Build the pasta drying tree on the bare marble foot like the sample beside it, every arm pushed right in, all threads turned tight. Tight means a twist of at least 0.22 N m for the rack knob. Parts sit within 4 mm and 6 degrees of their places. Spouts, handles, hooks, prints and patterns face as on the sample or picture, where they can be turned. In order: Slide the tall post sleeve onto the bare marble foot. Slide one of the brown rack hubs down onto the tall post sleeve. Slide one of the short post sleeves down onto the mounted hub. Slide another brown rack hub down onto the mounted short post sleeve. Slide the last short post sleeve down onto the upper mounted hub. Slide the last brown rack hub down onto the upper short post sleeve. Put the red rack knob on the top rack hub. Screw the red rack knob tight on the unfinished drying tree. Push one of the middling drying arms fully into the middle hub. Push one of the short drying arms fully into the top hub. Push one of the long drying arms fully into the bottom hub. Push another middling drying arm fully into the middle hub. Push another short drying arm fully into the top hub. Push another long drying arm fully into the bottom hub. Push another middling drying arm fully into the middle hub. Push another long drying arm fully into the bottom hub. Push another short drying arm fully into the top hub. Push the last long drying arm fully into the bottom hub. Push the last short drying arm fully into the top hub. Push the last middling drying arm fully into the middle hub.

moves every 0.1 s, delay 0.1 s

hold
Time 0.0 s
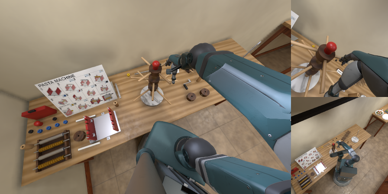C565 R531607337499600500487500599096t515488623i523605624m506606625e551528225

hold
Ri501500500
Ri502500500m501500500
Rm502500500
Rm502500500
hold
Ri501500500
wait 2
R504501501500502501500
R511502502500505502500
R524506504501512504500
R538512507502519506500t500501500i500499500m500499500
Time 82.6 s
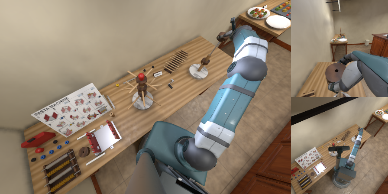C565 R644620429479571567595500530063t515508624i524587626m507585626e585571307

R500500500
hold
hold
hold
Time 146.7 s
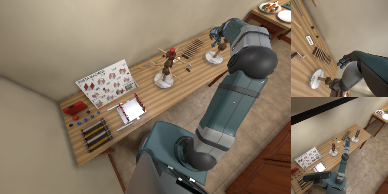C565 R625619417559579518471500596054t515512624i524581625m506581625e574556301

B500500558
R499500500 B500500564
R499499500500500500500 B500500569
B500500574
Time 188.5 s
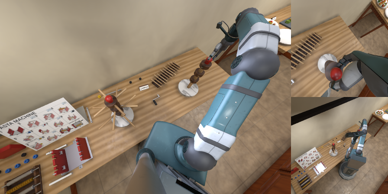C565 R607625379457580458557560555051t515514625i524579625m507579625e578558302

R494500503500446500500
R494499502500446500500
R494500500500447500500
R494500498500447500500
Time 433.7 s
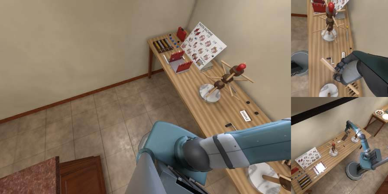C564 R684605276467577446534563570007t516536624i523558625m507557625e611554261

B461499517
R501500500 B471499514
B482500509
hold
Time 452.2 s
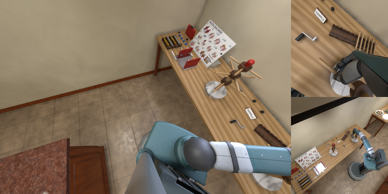C565 R705682230435576489574566516006t516536624i524557626m506557626e633598235

R499498497500498500500
R505502498500507500500
R502501498500501500500
R495497497501492500500
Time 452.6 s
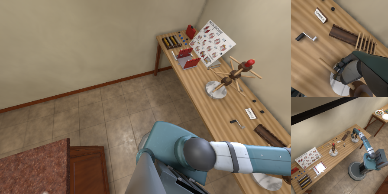C565 R705682230435575489574566516006t515536624i524557626m506557626e633599235

R498498497500498500500
R505502498500508500500
R502501498500502500500
R496497497501492500500
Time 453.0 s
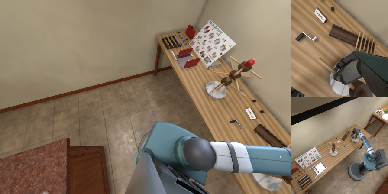C565 R705682230435575489574566516006t515536624i524557626m506557626e633599235

R498498497500498499500
R504502498500507499500
R502501498500501500500i497487494m500489494
R497497497501492500500
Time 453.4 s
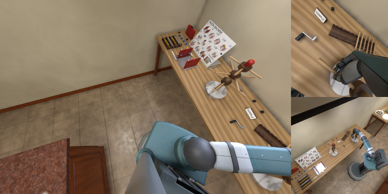C565 R705682230436576489574565516006t515536624i524557626m506557626e633598234

R499499497500498500500
R504502498500507500500
R502501498500501500500
R496497498501493500500
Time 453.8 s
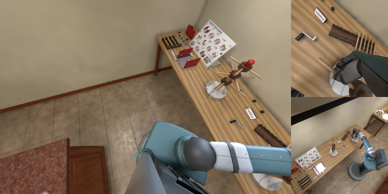C565 R705682229435576489574566516006t515536624i524556625m507557625e633599234

R498498498500498500500
R504502498500506500500
R504502498500504500500
R500500498500498500500
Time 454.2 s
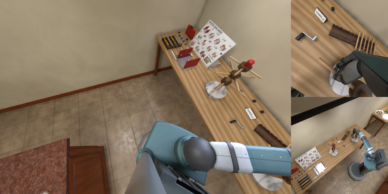C565 R705682229435575489574566516006t515536624i524556625m507557625e633599234

R498498498
R498498498500498500500t500524490m498490495
hold
hold
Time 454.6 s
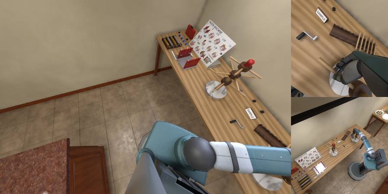C565 R704681229436575487573566518006t515536624i524557625m506557625e633598234

R499498498500498500500
R498498497500497500500
R501500497500502500500
R505502497500507500500
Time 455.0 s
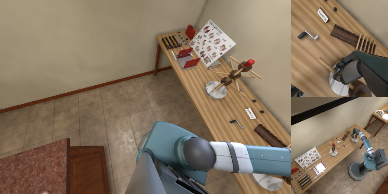C565 R704681229436575486573566519006t515536624i524557625m506557625e633597234

R501500496500500499500
R496497496501492500500
R499498496500498500500
R504502497500507500500
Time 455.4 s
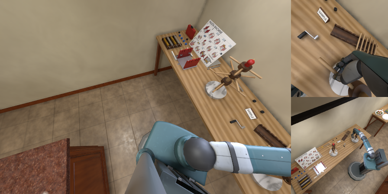C565 R704681228436575485573566520006t516536624i524557625m506557625e633597234

R502500497500501500500
R496497496501493500500
R499498496500499499500
R504502497500507499500
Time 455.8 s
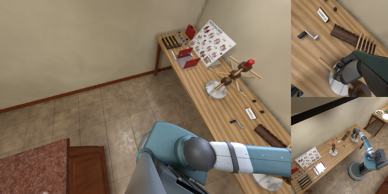C565 R704681228436575486573566520006t516536624i524557625m506557625e633597234

R502500497500501500500
R497497497501493500500
R499499497500498500500
R504502497500506500500
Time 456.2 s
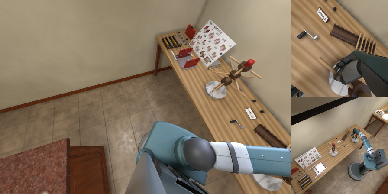C565 R704681228436576486573565520006t516536624i524557625m506557625e632597234

R502500497500501500500
R497497497501493500500
R499498497500498500500
R504502497500506500500
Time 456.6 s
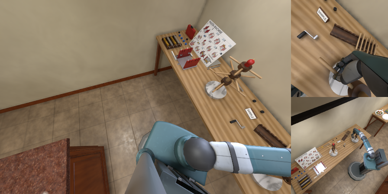C565 R704681228436575486573566520006t516536624i524557625m506557625e633597234

R502500497500501500500
R497497497500494500500
R499498497500499499500
R503502497500506500500
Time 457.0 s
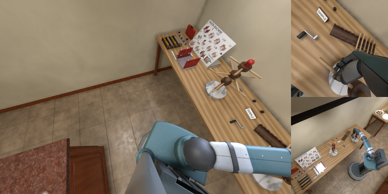C565 R704681228436575486573566520006t516536624i524557625m506557625e633598234

R502501497500501500500
R498498497501494500500
R498497497500496499500
R500499497500501500500
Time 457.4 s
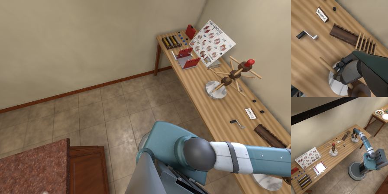C565 R704681228436575486573566520006t516536624i524557625m506557625e633598234

R502500497500502500500
hold
hold
hold
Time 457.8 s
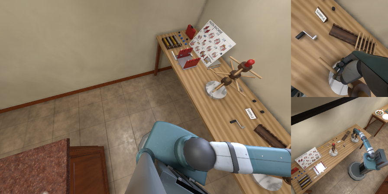C565 R705681228436576487573566518006t516536624i524557625m506557625e633598233

R499498497500498500500
R498498497500497500500
R501500497500502500500
R504501497500506500500
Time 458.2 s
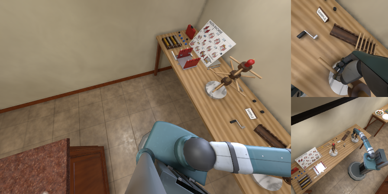C565 R704681228436575486573566519006t516536624i524557625m506557625e633597234

R501499497500500500500
R497496497501493500500
R499498497500498499500
R504501497500506499500
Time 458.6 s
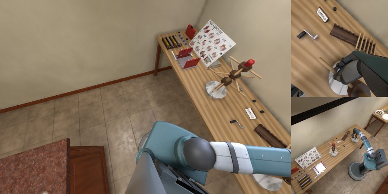C565 R704681227436575486573566520006t516536624i525557625m506558625e633598233

R503501497500504500500
R500499497500498500500
R499498497
hold
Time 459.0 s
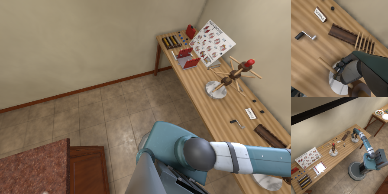C565 R705681228436576488574565518006t516536624i525557625m506557625e633598233

R500499497500499500500
hold
hold
R499499498500498500500
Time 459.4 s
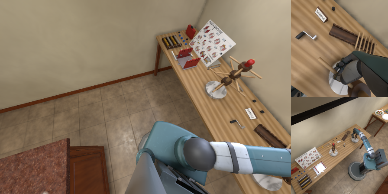C565 R705681228436576487573565518006t516536624i525557625m506557625e633598233

R497499499500496500500t500519493i497489496m500491496
Rt500506498i499496499m500497499
R499499499t500499500i500501500m500501500
R500499499500499500500t500497500i500503500m499503500
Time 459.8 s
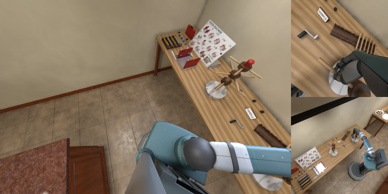C565 R704681228436576485573565521008t516536624i524558626m506558626e632597234

Rt500496500i500504500m500504500
hold
hold
Rt500499500
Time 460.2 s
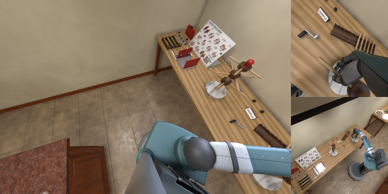C565 R704681228436576485573565521016t516531624i525562626m506562626e632597234

R500500501
R500498506t499500500
R501495511i499500500
R500494514500498500500
R498494518500495500500
